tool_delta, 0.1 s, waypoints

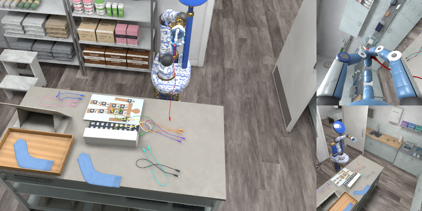R 118 1072 1393, -21 9 -97, 2 100 9, 1, tips 0 -5 143, 10 1 144, -9 2 144. Base. Camera 1796, 1 76 65, 100 -1 0

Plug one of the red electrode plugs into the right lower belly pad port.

R501568505499500500516t500516488i473490480m525489481 B500500500
